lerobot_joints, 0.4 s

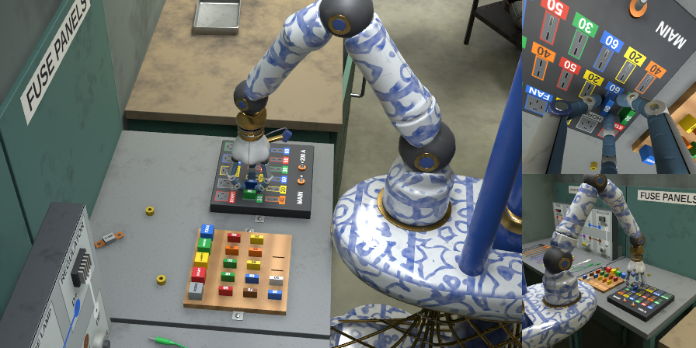R joints -1 28 -12 123 12 31 -115, 436 -59 48, 0 1 -100, -10 100 1, 26, tips 0 -21 147, 18 11 147, -18 10 146. Torso joints 518. Base. Camera 181 1155 1212, 14 -72 -68, -98 -20 1
{"j1.pos": -1.5, "j2.pos": 27.8, "j3.pos": -12.4, "j4.pos": 122.6, "j5.pos": 11.9, "j6.pos": 30.8, "j7.pos": -115.3, "grip.pos": 18, "thumb_x.pos": 0.0, "thumb_y.pos": -21.2, "thumb_z.pos": 146.8, "index_x.pos": 18.0, "index_y.pos": 10.7, "index_z.pos": 146.7, "middle_x.pos": -18.1, "middle_y.pos": 10.3, "middle_z.pos": 146.3, "t1.pos": 518.1, "forward.pos": 0.0, "left.pos": 0.0, "turn_left.pos": 0.0}

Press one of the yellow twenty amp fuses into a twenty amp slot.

{"j1.pos": -2.5, "j2.pos": 25.4, "j3.pos": -13.1, "j4.pos": 122.6, "j5.pos": 10.8, "j6.pos": 33.2, "j7.pos": -113.9, "grip.pos": 19, "thumb_x.pos": 0.0, "thumb_y.pos": -21.8, "thumb_z.pos": 146.4, "index_x.pos": 18.3, "index_y.pos": 10.9, "index_z.pos": 146.9, "middle_x.pos": -18.5, "middle_y.pos": 10.4, "middle_z.pos": 146.5, "t1.pos": 518.1, "forward.pos": -0.1, "left.pos": 0.2, "turn_left.pos": 0.0}
